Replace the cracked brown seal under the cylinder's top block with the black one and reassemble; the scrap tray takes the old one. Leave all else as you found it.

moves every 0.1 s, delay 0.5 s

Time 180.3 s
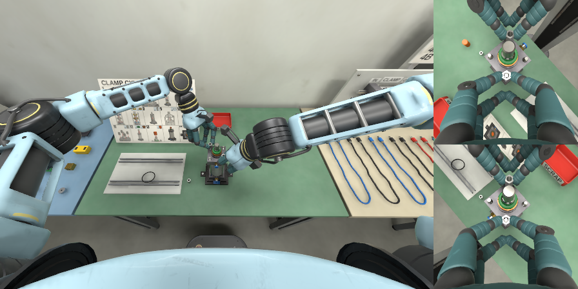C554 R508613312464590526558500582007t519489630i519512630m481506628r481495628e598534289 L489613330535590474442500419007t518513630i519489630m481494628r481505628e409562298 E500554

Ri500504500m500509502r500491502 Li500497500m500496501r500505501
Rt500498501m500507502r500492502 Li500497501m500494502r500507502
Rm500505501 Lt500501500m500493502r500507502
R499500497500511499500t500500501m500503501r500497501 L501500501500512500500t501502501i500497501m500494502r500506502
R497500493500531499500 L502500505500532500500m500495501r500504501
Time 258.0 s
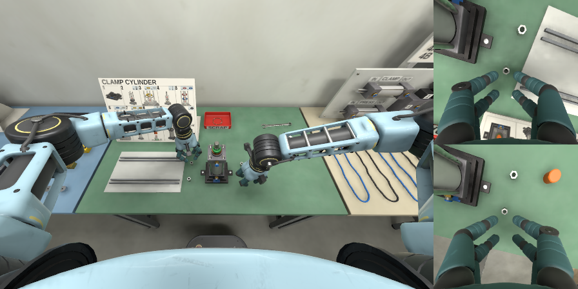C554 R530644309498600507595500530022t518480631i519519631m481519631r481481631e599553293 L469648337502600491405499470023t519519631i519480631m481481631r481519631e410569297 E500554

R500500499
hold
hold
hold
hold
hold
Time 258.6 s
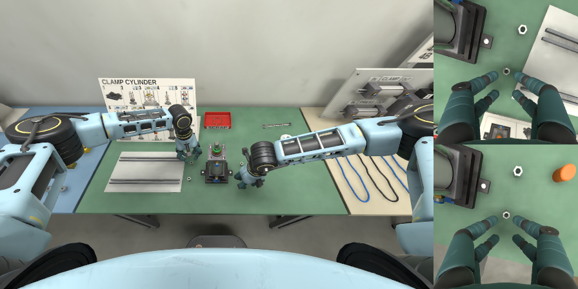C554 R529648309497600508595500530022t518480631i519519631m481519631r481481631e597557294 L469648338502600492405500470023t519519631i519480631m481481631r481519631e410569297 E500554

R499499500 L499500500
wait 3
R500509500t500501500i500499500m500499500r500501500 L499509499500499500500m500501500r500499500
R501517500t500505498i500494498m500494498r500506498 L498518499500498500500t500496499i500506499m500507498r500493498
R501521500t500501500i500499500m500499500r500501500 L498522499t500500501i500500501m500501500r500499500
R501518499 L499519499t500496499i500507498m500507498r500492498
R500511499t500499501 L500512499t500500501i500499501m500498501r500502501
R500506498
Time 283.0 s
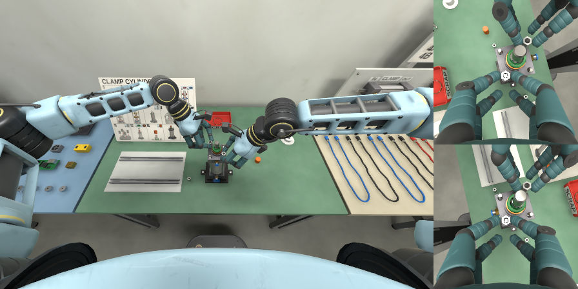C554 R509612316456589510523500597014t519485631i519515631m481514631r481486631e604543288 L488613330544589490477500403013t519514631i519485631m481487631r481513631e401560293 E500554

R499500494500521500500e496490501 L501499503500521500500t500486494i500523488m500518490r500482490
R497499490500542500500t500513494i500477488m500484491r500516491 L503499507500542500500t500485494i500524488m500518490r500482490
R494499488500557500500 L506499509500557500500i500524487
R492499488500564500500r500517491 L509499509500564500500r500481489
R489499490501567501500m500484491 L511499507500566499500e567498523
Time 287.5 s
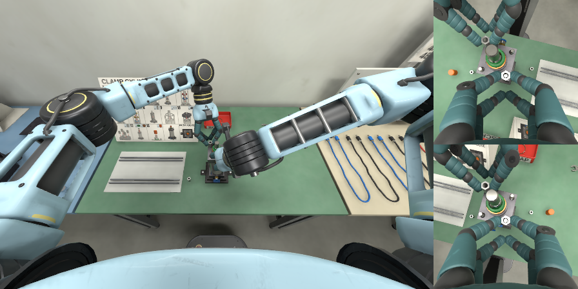C555 R506612312488589544597500525010t518487630i519513630m481506628r481492628e583537299 L492613333511589455403500476010t519513631i519486631m481493628r481507628e430560304 E500554

R502498507501465502500m500500502r500500502 L496498492499465498500i500505500m500503501r500497501
Rt500504500i500496500m500498501r500502501 Lt500495500i500505500
L500499498t500495500i500505500m500504500r500496500
Rt501505498i500493497m500493498r500507498 Lt500497499i500504499m500504499r500496499
Rt501510496i500485494m500485494r500515494 Lt500492496i500512495m500512495r500488495
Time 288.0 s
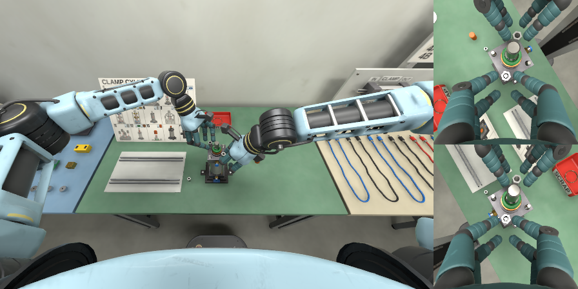C554 R509613314462590522550500587019t518482630i519517630m481513629r481486629e600538289 L489613331538590478450500414022t519519631i519481631m481483630r481517630e407560297 E500554

Rt500516492i500477488m500478488r500522488 Lt500487493i500521490m500520490r500480490
Ri500477488m500481490r500519490 Lt500485492i500524487m500521488r500479488
R499499497500512500500t500516493i500477488 L501499501500511500500t500485493i500524487m500517490r500483490
R498500493500532500500 L502499505500531500500
R495500490500551500500 L505499508500550500500i500524487
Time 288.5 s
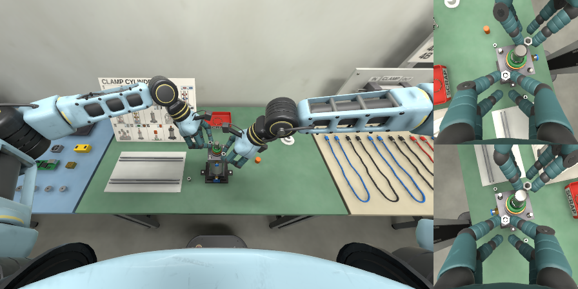C554 R509612316456589510521500598009t519487631i519513630m481510630r481489630e603540287 L488613330544589490478500402010t519513631i519486631m481489631r481511631e400559292 E500554

R493500489500561500500t500515493 L507500509500561500500
R490499490500566501500 L510500508500566500500
R489499492501567501500e442493532 L512499506500567499500e570497523
R489499494502556501500t500508497i500488495m500491496r500509496e444494527 L510499504500555499500t500493497i500513495m500509496r500491496
Rt500501500i500501500m500501500r500500499e463497516 L507499501500534500500t499500500i500499500m500499500r500499500
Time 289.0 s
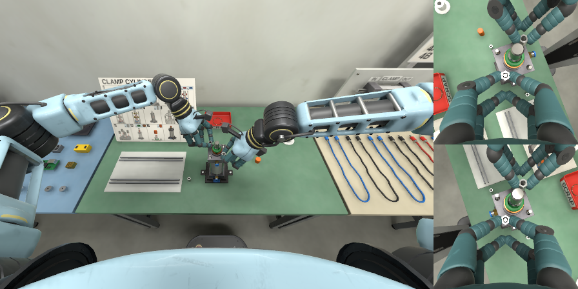C554 R509613315459589518540500592007t519488630i519511630m481505628r481494628e602539288 L488613331541589482460500408007t519511630i519488630m481495628r481505628e403560294 E500554

R499499499501504501500t500498500i500502500m500502500r500498500 L501499499501503501500t500502500i500498500m500498500r500502500
R505500501500473500500t500496500i500504500m500504500r500496500 L495499496501473501500t500504500i500496500m500496500r500504500
R510500503499451500500t500494500i500505500m500508501r500493501 L491500494501450500500t500505500i500495500m500493501r500508501e446501487
R510500505500439500500t500494501m500510502r500491502 L489499492500439500500t500506501m500491502r500509502
R509499507500435501500t500497501m500509502r500492502 L490499490500435500500t500503501m500492502r500508502
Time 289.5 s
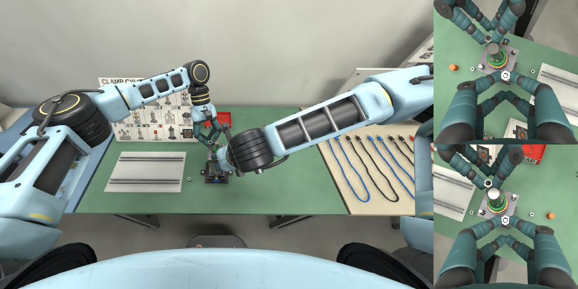C554 R506613313485589542594500534007t518488630i519511630m481505628r481494628e585535297 L491613333516589457406500466007t519511630i519488630m481495628r481506628e427561304 E500554

R507498510500434501500 L491498488500433499500m500494501r500506501
R505498510500446502500t500505500i500496500m500497501r500503501 L494498488500444498500t500496500i500504500m500502501r500498501
R502498507501466503500m500496501r500504501 L496498491499465498500t500495500m500503501r500497501
R500498503501484502500t500505500m500496500 Lt500495500
Rt500505500i500496500m500496500r500504500 L500499498499495499500t500495500i500504500m500504500r500496500
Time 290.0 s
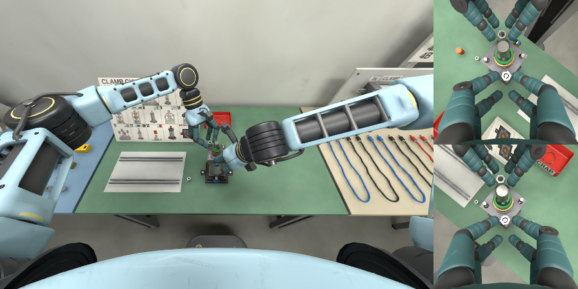C554 R508613313470590532572500570021t518481631i519518631m481514630r481485630e594536293 L490613332530590468428500431020t518518631i519482631m481486630r481514630e417560301 E500554

Ri500496501 Lt500499500i500501500m500501500r500499500
Rt500504498i500495498m500494497r500507497 Lt500495498i500508497m500508497r500492497
Rt500509495i500487494m500486493r500515493 Lt500489495i500517492m500517492r500483492
Rt500513493i500480489m500480489r500520489 L500500499t500484492i500525487m500524487r500476487
R500500497500511500500t500514494i500480490m500483491e497492500 L501500501500511500500m500518490r500482490
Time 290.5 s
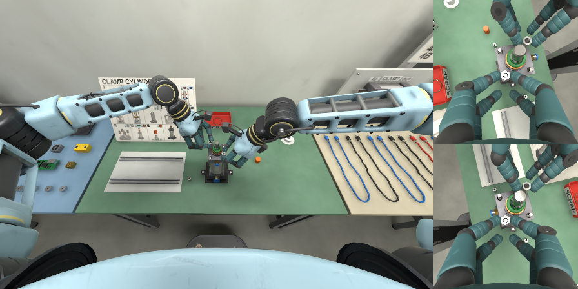C554 R509612316455589510522500598013t518486631i519515631m481513631r481486631e603540288 L488613330544589490478500402012t518514631i519485631m481486631r481514631e400560293 E500554

R499500493500532499500t500514494i500479489m500483491r500517491 L502500505500532500500t500485493r500483490
R496500489500551499500t500514493r500517490 L505499508500551500500
R493500488500562500500 L507500510500562500500i500524488e557500528
R491500490501566501500 L510499508500565500500
R489499491501567501500 L512499506501566500500
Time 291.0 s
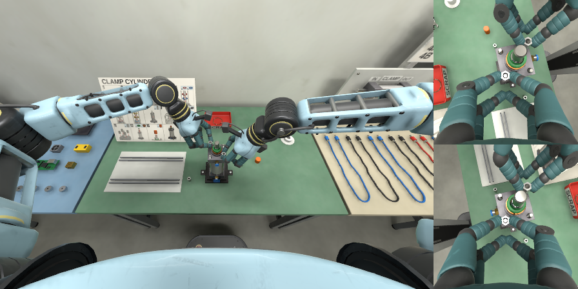C554 R509612316456589510522500598007t518488630i519511630m481506628r481495628e603540288 L488613330544589490478500402007t518511630i519487630m481495628r481505628e400560292 E500554

R490499493501555501500t500507497i500489495m500491495r500509495 L510499504501555500500t500493497i500512495m500509496r500491496
R493499496501534501500t500501500i500501500m500500499r500501500 L507499501500534500500t500499500i500499500m500501500r500500501
R499499498501504501500t500498500i500502500m500502500r500498500 L501499499501503500500t500502500i500498500m500498500r500502500
R505499500501473501500t500496500i500504500m500504500r500496500e529500487 L495499496501472500500t500504500i500496500m500496500r500504500e469500495
R509500503500451500500t500496500i500504500m500504500r500496500 L491500494501450500500t500506500i500494500m500492501r500508500e446500487
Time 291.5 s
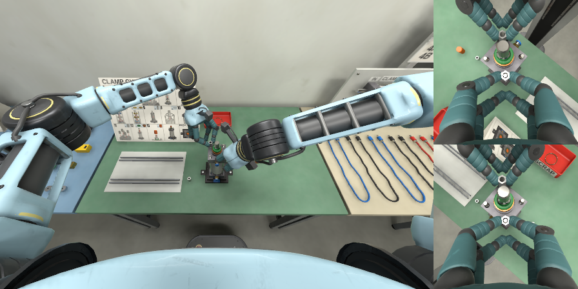C554 R507613314475590536582499557007t518488630i519511630m481505628r481495628e594534293 L490613333525589462418499443007t519511630i519488630m481495628r481505628e416561301 E500554

R511500505500439500500m500503500 L490499492500439500500t500506500m500491501r500509501
R510499507500435500500m500506501r500493501 L490499490500435500500i500498501m500492502r500508502
R507498510500434501500t500499501i500502501m500507502r500492502 L491499488500434499500t500502501i500499501m500494502r500506502
R504498510501445502500t500502501i500497501m500501502r500500502 L494498488499445498500t500497501i500504501m500502502r500498502
R502498507501465503500t500503501i500497501m500499502r500501502 L496498491499465498500i500505500m500503501r500497501
